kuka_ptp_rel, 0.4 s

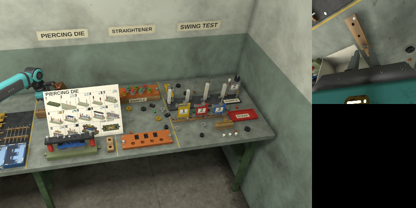R joints 31 22 78 -9 76 68, 755 -458 99, -2 -16 -99, 99 -13 0, 28. Base. Camera -640 -883 1300, 73 -13 -67, -15 -99 3

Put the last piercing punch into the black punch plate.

PTP_REL {A1 -0.12, A2 0.21, A3 2.35, A4 -0.78, A5 -2.71, A6 0.71}
